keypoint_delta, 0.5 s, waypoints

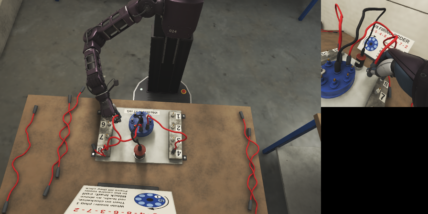R -113 1055 453, 41 90 -15, 15 -23 -96, 6, tips 21 35 105, 17 55 107, 2 51 107, -8 34 55, -18 33 50. Base. Camera 2069, 7 90 44, 100 -8 0

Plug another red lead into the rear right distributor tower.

R556510499499497484498498496t495523490i500487497m501488495r500500500l501500500 B500500500
